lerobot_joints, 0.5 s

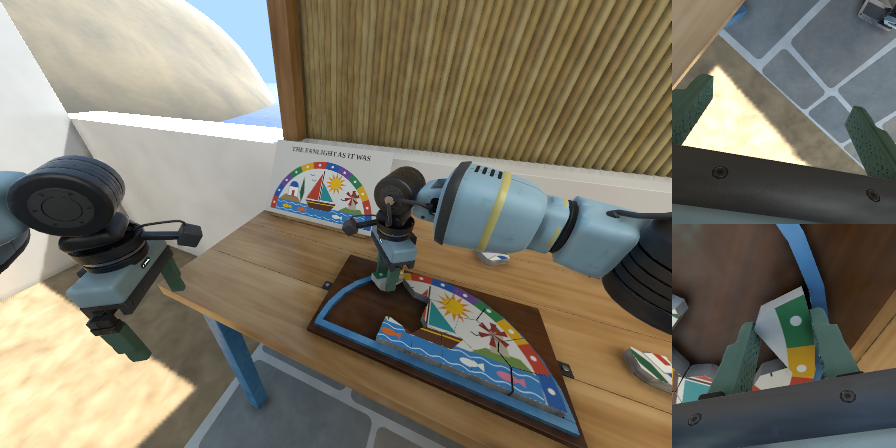R joints 128 18 -95 77 -84 88 -47, 588 -80 53, 0 -1 -100, 97 26 0, 43. L joints 148 64 -104 122 104 -92 -20, 427 298 111, 0 0 -100, -97 -22 0, 110. Torso joints 324. Base. Camera 229 6 425, 83 6 -55, 7 -100 0
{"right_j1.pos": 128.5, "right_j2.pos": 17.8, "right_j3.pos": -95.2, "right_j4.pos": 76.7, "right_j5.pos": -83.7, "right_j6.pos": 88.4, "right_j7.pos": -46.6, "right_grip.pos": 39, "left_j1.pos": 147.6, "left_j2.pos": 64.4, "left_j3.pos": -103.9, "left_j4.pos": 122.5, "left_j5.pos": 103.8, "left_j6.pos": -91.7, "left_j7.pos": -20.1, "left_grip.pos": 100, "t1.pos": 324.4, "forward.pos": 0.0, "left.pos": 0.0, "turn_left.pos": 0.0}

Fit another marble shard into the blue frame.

{"right_j1.pos": 127.1, "right_j2.pos": 17.8, "right_j3.pos": -95.7, "right_j4.pos": 76.5, "right_j5.pos": -84.8, "right_j6.pos": 87.1, "right_j7.pos": -46.7, "right_grip.pos": 16, "left_j1.pos": 147.6, "left_j2.pos": 64.4, "left_j3.pos": -103.9, "left_j4.pos": 122.5, "left_j5.pos": 103.8, "left_j6.pos": -91.7, "left_j7.pos": -20.1, "left_grip.pos": 100, "t1.pos": 324.4, "forward.pos": 0.0, "left.pos": 0.0, "turn_left.pos": 0.0}
